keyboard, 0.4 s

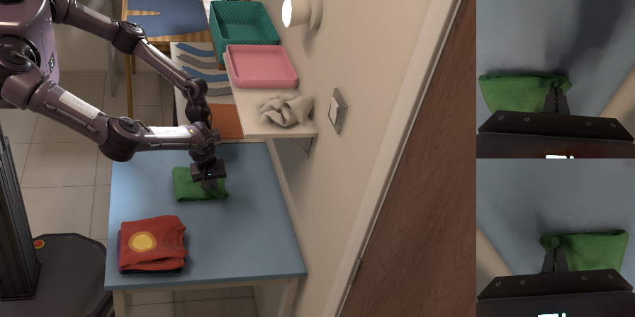R 22 1146 1249, 22 94 25, -97 24 -7, 4. L 6 1148 1367, 27 94 -18, 95 -24 19, 4. Base. Camera 1203, 6 63 77, 100 -9 0

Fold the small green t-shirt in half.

R> d3 f15 l1 L> d2 f14 w1
